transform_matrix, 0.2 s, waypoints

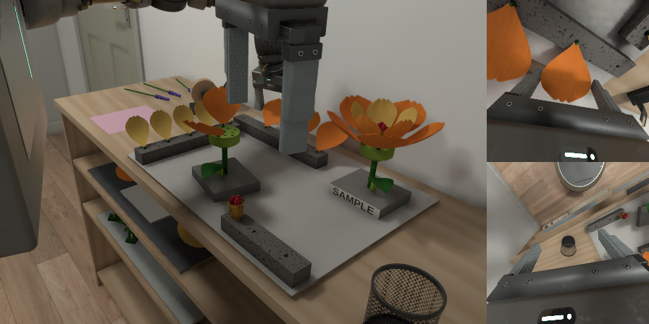R 343 -217 1243, 0 0 -100, 0 100 0, 110. L 691 435 970, 21 13 -97, -53 85 0, 94. Base. Camera 201 -524 1371, 33 82 -47, 93 -37 1
right matrix: -1.000 0.000 0.001 0.343 0.000 1.000 0.002 -0.217 -0.001 0.002 -1.000 1.243; gripper: 0.110
left matrix: -0.822 -0.530 0.208 0.691 -0.514 0.848 0.130 0.435 -0.245 0.000 -0.970 0.970; gripper: 0.094
base: 0.000 0.000 0.000

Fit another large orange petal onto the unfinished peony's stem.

left matrix: -0.821 -0.531 0.209 0.692 -0.514 0.848 0.131 0.436 -0.247 0.000 -0.969 0.970
